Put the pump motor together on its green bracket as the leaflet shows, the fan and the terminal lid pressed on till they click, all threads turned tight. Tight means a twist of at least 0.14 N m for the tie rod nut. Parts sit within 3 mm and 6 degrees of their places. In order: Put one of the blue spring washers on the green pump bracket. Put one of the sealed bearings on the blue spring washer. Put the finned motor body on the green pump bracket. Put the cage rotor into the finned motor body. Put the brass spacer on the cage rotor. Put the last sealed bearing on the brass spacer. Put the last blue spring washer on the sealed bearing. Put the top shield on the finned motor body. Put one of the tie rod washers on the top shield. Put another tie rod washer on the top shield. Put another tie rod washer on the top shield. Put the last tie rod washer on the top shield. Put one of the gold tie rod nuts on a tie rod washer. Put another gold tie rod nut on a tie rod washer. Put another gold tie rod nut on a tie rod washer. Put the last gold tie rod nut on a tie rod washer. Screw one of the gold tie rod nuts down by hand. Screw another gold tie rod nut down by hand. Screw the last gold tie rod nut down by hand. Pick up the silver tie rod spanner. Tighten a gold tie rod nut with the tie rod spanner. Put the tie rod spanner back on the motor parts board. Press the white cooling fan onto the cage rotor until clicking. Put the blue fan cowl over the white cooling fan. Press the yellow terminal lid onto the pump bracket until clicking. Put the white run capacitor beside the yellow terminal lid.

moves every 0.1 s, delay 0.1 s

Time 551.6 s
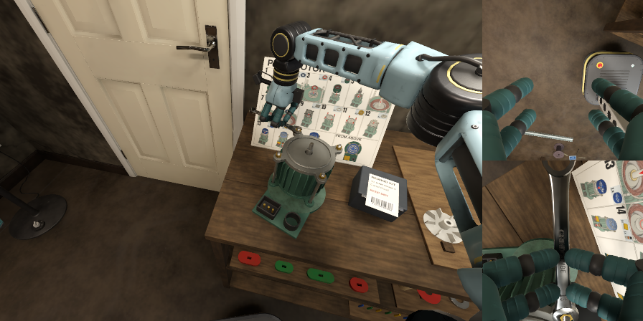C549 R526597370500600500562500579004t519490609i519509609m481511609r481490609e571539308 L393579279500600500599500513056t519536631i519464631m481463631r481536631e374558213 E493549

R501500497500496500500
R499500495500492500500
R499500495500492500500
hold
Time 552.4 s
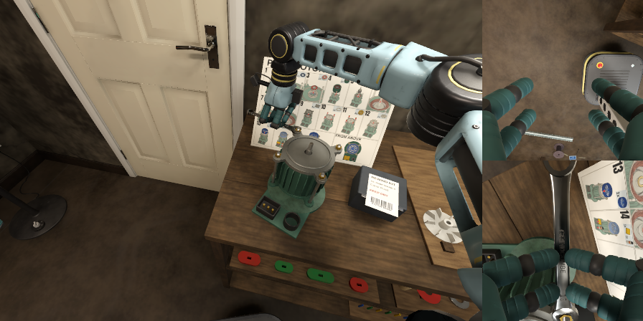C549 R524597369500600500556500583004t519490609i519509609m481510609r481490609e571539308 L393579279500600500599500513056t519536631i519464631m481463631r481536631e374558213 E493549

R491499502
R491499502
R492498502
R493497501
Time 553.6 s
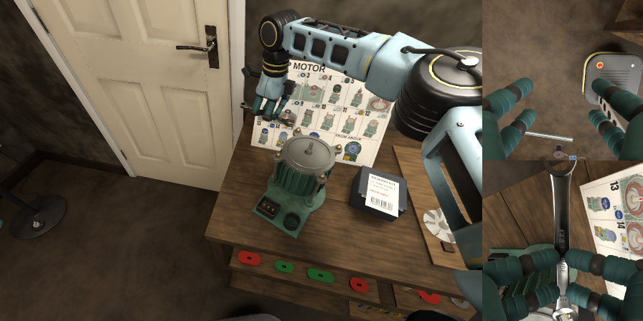C549 R519592371500600500555500583004t519490609i519509609m481510609r481490609e564537308 L393579279500600500599500513056t519536631i519464631m481463631r481536631e374558213 E493549

hold
R501495499
R501490498
R502486492i499491492m499489491r499511490
R503485485i499491492m499489491r499511490
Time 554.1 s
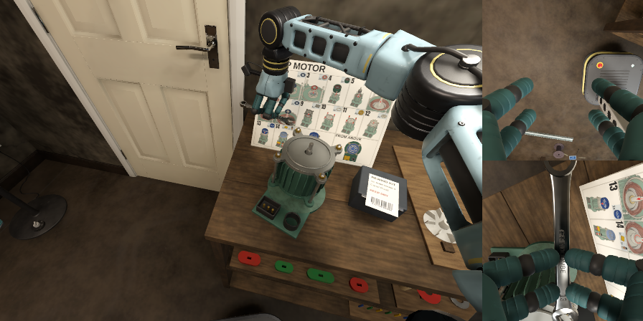C549 R519591371500600500555500583004t519490609i519510609m481510609r481490609e564537308 L393579279500600500599500513056t519536631i519464631m481463631r481536631e374558213 E493549

R505486471i499491492m499489491r499511490
R507489459500499500500i499490492m499489491r499511490
R509493446i499490492m499489491r499511490e544486485
R510497437i499490492m499489491r499511490e546486481
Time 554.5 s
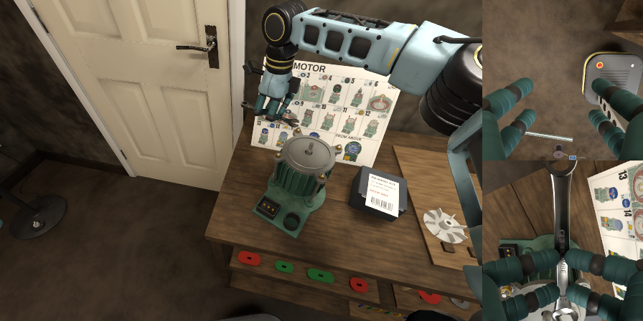C549 R520587362500600501555499583004t519490609i519510609m481510609r481490609e572533306 L393579279500600500599500513056t519536631i519464631m481463631r481536631e374558213 E493549

R511502431i499490492m499489492r499511491
R511506429i499490492m499489492r499511491
R511510431i499490492m499489491r499511490
R510513435i499490492m499489491r499511490
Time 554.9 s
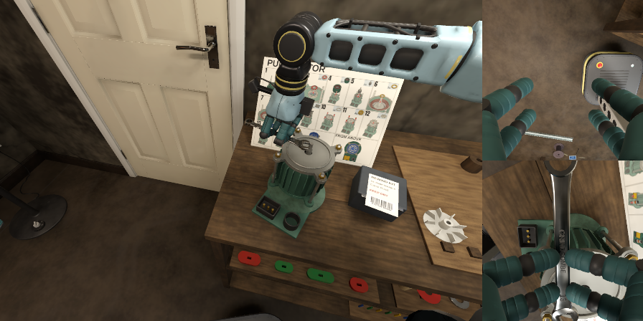C549 R523587342500600502555498584004t519490609i519510609m481510609r481490609e586530300 L393579279500600500599500513056t519536631i519464631m481463631r481536631e374558213 E493549

R509513444i499490492m499489491r499511490
R507511455i499490492m499489491r499511490
R505507470i499490492m499489491r499511490
Ri499490492m499489491r499511490
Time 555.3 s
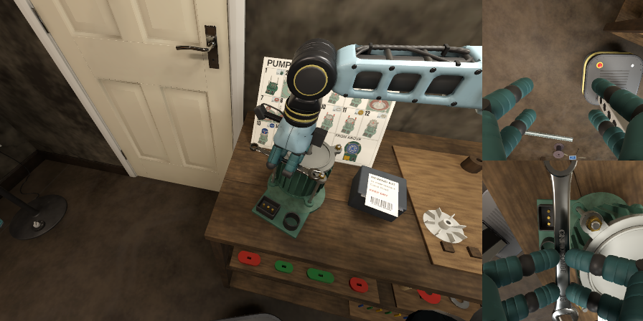C549 R525591326500600502555499584004t519490609i519510609m481510609r481490609e596531295 L393579280500600500599500513056t519536631i519464631m481463631r481536631e374558213 E493549

Ri499490492m499489491r499511490
Ri499490492m499489491r499511490
Ri499490492m499489491r499511490
Ri499490492m499489491r499511490
Ri499490492m499489491r499511490 B499499500
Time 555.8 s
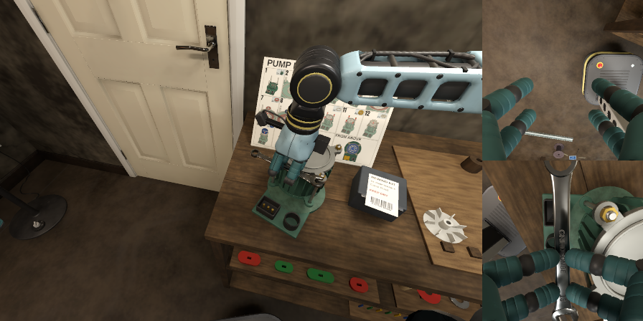C549 R526592322500600500555500584004t519490609i519510609m481510609r481490609e597531294 L393579280500600500599500513056t519536631i519464631m481463631r481536631e374558213 E493549

Ri499490492m499489491r499511490 B494493500
Ri499490492m499489491r499511490 B486483500
Ri499490492m499489492r499511491 B476471500
Ri499490492m499489492r499511491 B468462500
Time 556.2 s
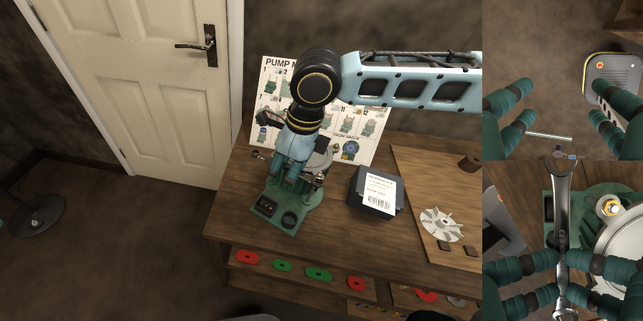C549 R527592322501600500555500584004t519490609i519510609m481510609r481490609e599531293 L394580279501600500599499513056t519536631i519464631m481463631r481536631e376558212 E493549

Ri499490492m499489492r499511491 B465458500
Ri499490492m499489491r499511490 B465458501
Ri499490492m499489491r499511490 B469463501
Ri499490492m499489492r499511491 B477472500
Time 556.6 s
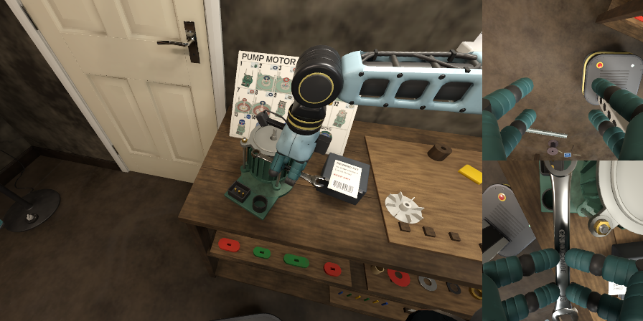C549 R526592322500600501555500584004t519490609i519510609m481510609r481490609e597531295 L393579279500600500599500513056t519536631i519464631m481463631r481536631e373558214 E493549

Ri499490492m499489492r499511491 B487484500
Ri499490492m499489492r499511491
Rt500507495i499490492m499489492r499511490
Ri499490492m499489492r499511490
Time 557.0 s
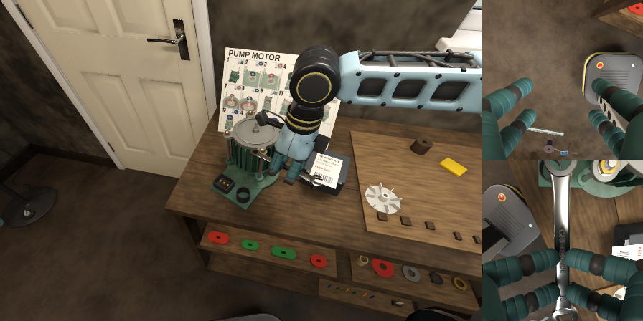C549 R526592323500600500555500584004t519490609i519510609m481510609r481490609e596531295 L392579280500600500599500513056t519536631i519464631m481463631r481536631e372558214 E493549

Ri499490492m499489492r499511491
Ri499490492m499489492r499511491
Ri499490492m499489492r499511491
Ri499490492m499489492r499511490
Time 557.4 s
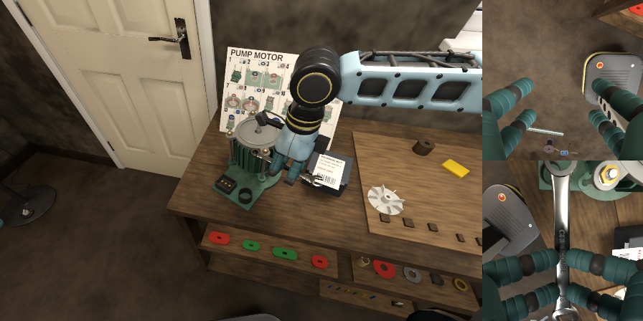C549 R526592322500600500555500584004t519490609i519510609m481510609r481490609e598531294 L393579279500600500599500513056t519536631i519464631m481463631r481536631e374558213 E493549

Ri499490492m499489492r499511490
Ri499490492m499489492r499511491
Ri499490492m499489492r499511491
Ri499490492m499489492r499511491
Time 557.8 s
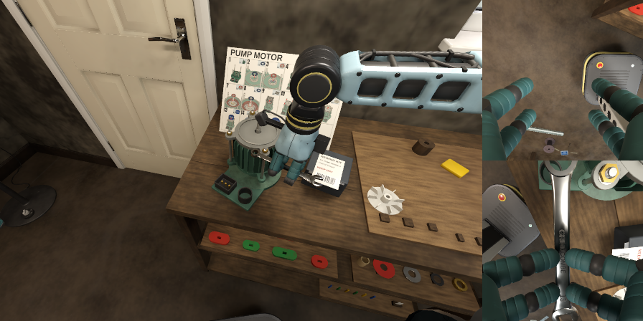C549 R526592322500600500555500584004t519490609i519510609m481510609r481490609e597531294 L393579279500600500599500513056t519536631i519464631m481463631r481536631e374558213 E493549

Ri499490492m499489492r499511490
Ri499490492m499489492r499511490
Ri499490492m499489492r499511490
R501499499500495500500i499490492m499489492r499511490
R501499499500489500500i499490492m499489492r499511491
R501499499500481500500i499490492m499489492r499511491
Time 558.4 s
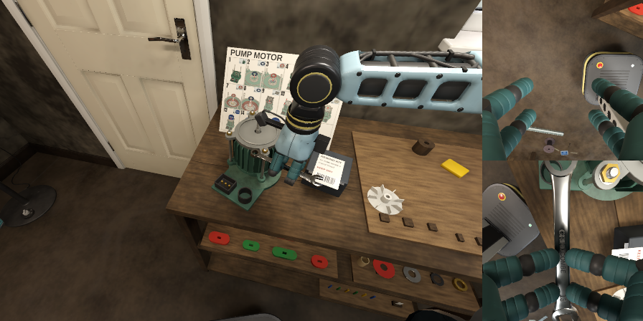C549 R526592322500600500554500584004t519490609i519510609m481510609r481490609e597531294 L393579279500600500599500513056t519536631i519464631m481463631r481536631e374558213 E493549

R501500499500473500500i499490492m499489492r499511490
R501500499500466500500i499490492m499489492r499511490
R501500499500461500500i499490492m499489492r499511490
R501499499500458500500i499490492m499489492r499511491e500502501
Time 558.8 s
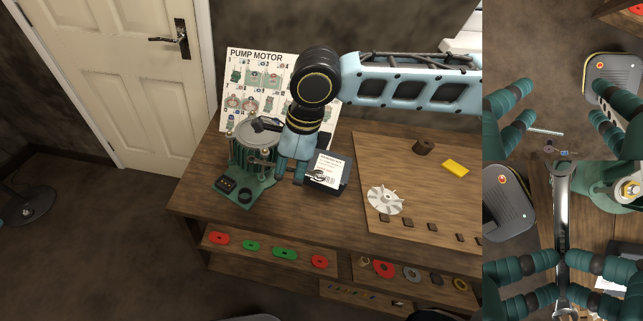C549 R526592322500600500525500597004t519490609i519510609m481510609r481490609e598532294 L393579279500600500599500513056t519536631i519464631m481463631r481536631e374558213 E493549

R501499499500457500500i499490492m499489492r499511491
R501499499500456500500i499490492m499489492r499511491
R501500500500456500500i499490492m499489492r499511491
R501499500500456500500i499490492m499489492r499511491
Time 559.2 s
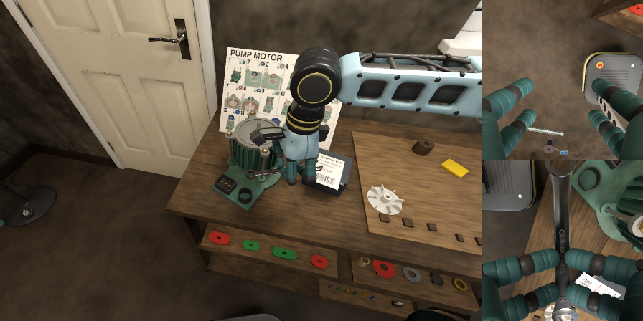C549 R526592322500600500478500598004t519490609i519510609m481510609r481490609e598534295 L393579280500600500599500513056t519536631i519464631m481463631r481536631e374558213 E493549

R500499500500456500500i499490492m499489492r499511491e500503501
R500499499500456500500i499490492m499489492r499511491
R500499499500456500500i499490492m499489492r499511491
R501499499500456500500i499490492m499489492r499511491
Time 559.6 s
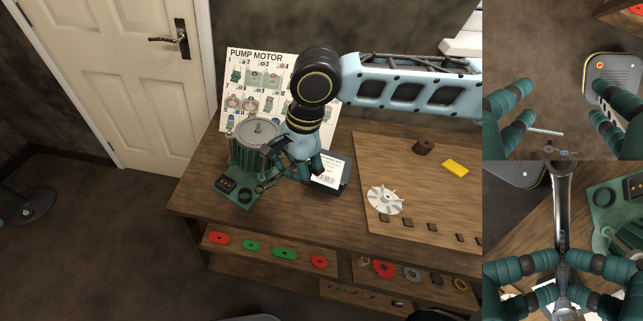C549 R526592322500600500435500576004t519490609i519510609m481510609r481490609e598535295 L393579279500600500599500513056t519536631i519464631m481463631r481536631e374558213 E493549

R501500499500456500500i499490492m499489492r499511491e500503501
R501500499500455500500i499490492m499489492r499511491
R501500499500455500500i499490492m499489492r499511491
R501499499500455500500i499490492m499489492r499511491
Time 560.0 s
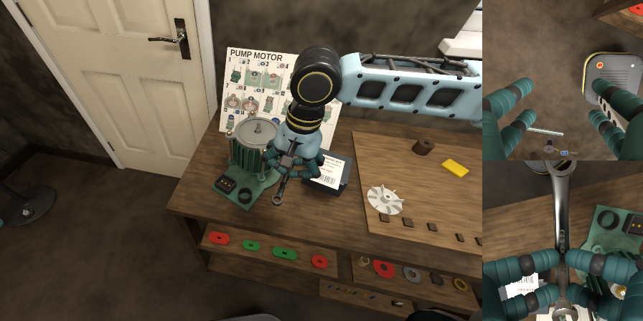C549 R526592322500600500407500536004t519490609i519510609m481510609r481490609e598536295 L393579280500600500599500513056t519536631i519464631m481463631r481536631e374558213 E493549

R501499499500456500500i499490492m499489492r499511491e499501501
R501499500500458500500i499490492m499489492r499511491
R501499499500460500500i499490492m499489492r499511491
R501499499500465500500i499490492m499489492r499511491
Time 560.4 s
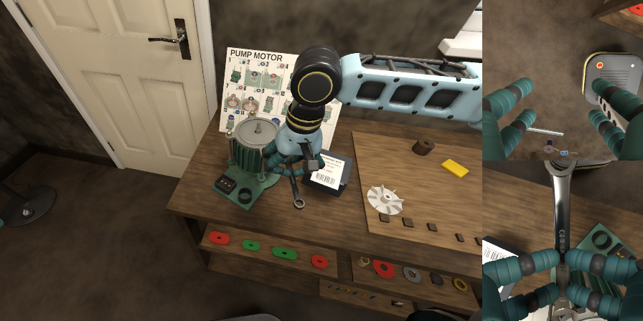C549 R526592322500600500401500489004t519490609i519510609m481510609r481490609e598537296 L393579279500600500599500513056t519536631i519464631m481463631r481536631e374558213 E493549

R501500499500471500500i499490492m499489492r499511491
R500503499500481500500i499490492m499489492r499511491
R500506500i499490492m499489492r499511491
R500509500i499490492m499489492r499511491
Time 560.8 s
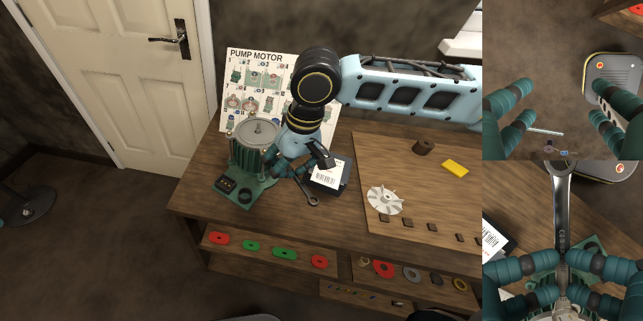C549 R526593322500600500408500460004t519490609i519510609m481510609r481490609e598538296 L393579279500600500599500513056t519536631i519464631m481463631r481536631e374558213 E493549

R500510500500498500500i499490492m499489492r499511491
R500510500i499490492m499489492r499511491
R500508500i499490492m499489492r499511491
Ri499490492m499489492r499511491
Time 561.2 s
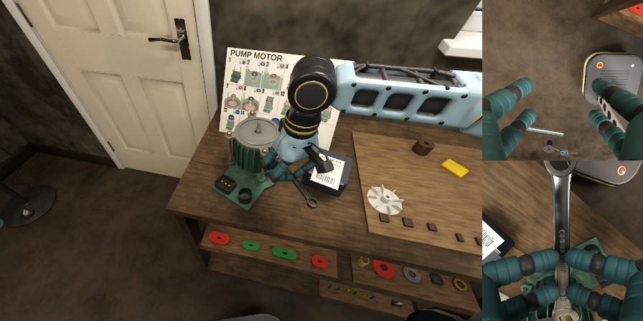C549 R526595323500600500410500457004t519490609i519510609m481510609r481490609e598540296 L393579279500600500599500513056t519536631i519464631m481463631r481536631e374558213 E493549

Ri499490492m499489492r499511491
R501501499i499490492m499489492r499511491
Ri499490492m499489492r499511491
Ri499490492m499489492r499511491
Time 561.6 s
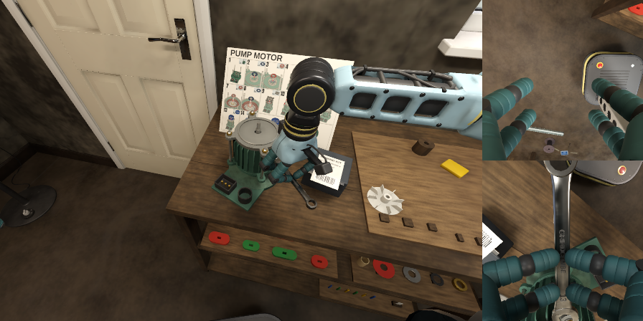C549 R526597323500600500410500457004t519490609i519510609m481510609r481490609e598540297 L393579279500600500599500513056t519536631i519464631m481463631r481536631e374558213 E493549

Ri499490492m499489492r499511491
Ri499490492m498489492r499511491
R502499500500497500500i499490492m498489492r499511491
R504500500500494500500i499490492m498489492r499511491
R505500501501491500500i498490492m498489492r499511491
R505501501501491500500i498490492m498489492r499511491
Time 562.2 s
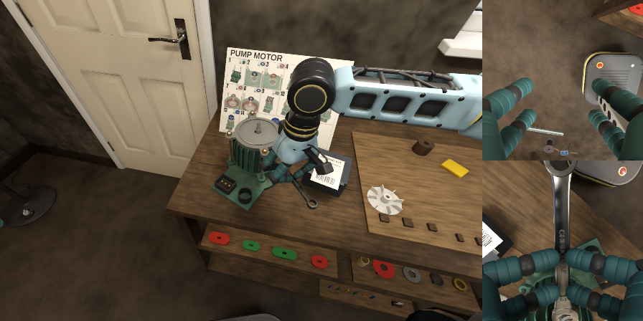C549 R526597323500600500411500455004t519490609i519510609m481510609r481490609e598540296 L393579279500600500599500513056t519536631i519464631m481463631r481536631e374558213 E493549

R503500502500493500500i498490492m498489492r499511491
R501500503500496500500i498490492m498489492r499511491
R500499504i498490492m498489492r499511491
R499499504i498490492m498489492r499511491e495495502
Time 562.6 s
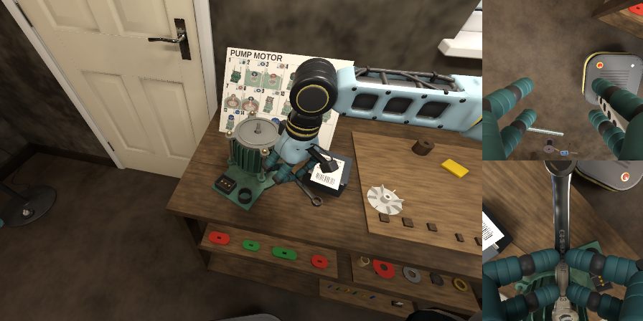C549 R527597324500600500415500448004t519490609i519510609m481510609r481490609e598541296 L393579279500600500599500513056t519536631i519464631m481463631r481536631e374558213 E493549

R499499504i498490492m498489492r499511491e496497502
R499499503i498490492m498489492r499511491e498497501
R498500501i498490492m498489492r498511491
R498500500i498490492m498489492r498511491
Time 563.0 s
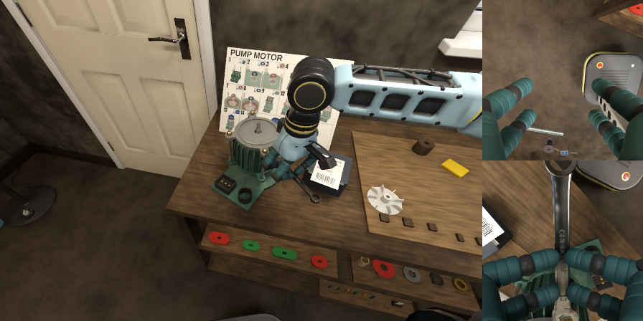C549 R527597325500600500415500447004t519490609i519510609m481510609r481490609e598540297 L393579279500600500599500513056t519536631i519464631m481463631r481536631e374558213 E493549

R497499498500503500500i498490492m498489492r498511491
R496499497500506500500i498490492m498489492r498511491
R494499495500510500500i498490492m498489493r498511491
R492499495500513500500i498490492m498489492r498511491
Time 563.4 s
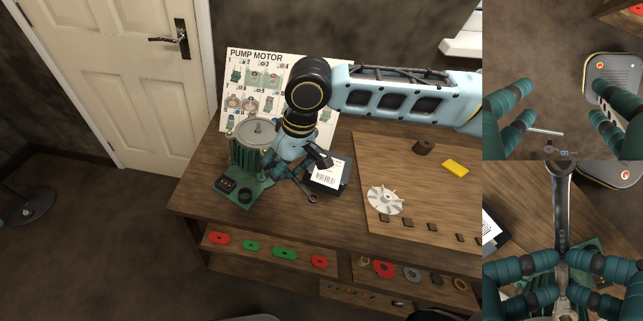C549 R525597325500600500414500450004t519490609i519510609m481510609r481490609e597540297 L393579279500600500599500513056t519536631i519464631m481463631r481536631e374558213 E493549

R491499495500515500500i498490492m498489492r498511491
R490499495500515500500i498490492m498489492r498511491
R490500495500515501500i498490492m498489492r498511491
R490500496500515501500i498490492m498489492r498511491
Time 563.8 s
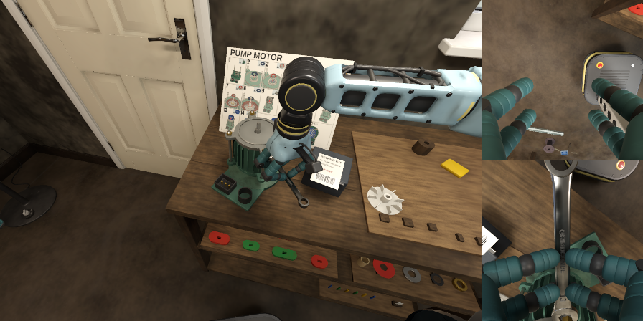C549 R523597324500600500407500464004t519490609i519510609m481510609r481490609e595539298 L393579279500600500599500513056t519536631i519464631m481463631r481536631e374558213 E493549

R491500498500513501500i498490492m498490492r498512491
R492499499500511500500i498490492m498490492r498512491
R494499501500508500500i498490492m498490492r498512491
R496499502i498490492m498490492r498512491
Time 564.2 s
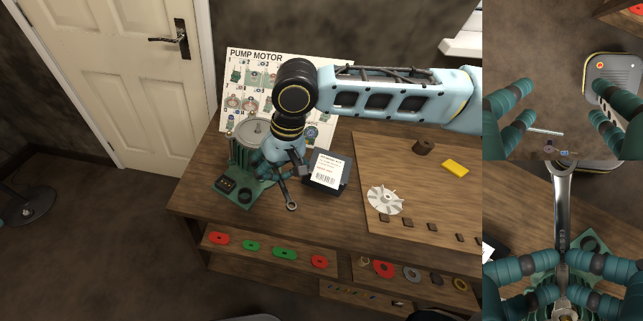C549 R520597323500600500403500477004t519490609i519510609m481510609r481490609e592539300 L393579279500600500599500513056t519536631i519464631m481463631r481536631e374558213 E493549

Ri498490492m498490492r498512491
Ri498490492m498490492r498512491
Ri498490492m498490492r498512491
Ri498490492m498490492r498512491
Ri498490492m498490492r498512491
Ri498490492m498490492r498512491
